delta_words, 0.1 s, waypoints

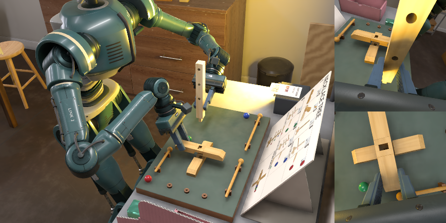R 5 778 907, 35 92 -18, -43 -1 -90, 29. L 70 724 1036, -38 42 -83, -91 0 42, 23. Base. Camera 853, -4 58 81, 100 6 0

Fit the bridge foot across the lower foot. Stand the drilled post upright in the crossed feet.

R right 1 down 2 near 1 ccw 1 close 29 L right 0 tipaway 0 close 23 B500500500
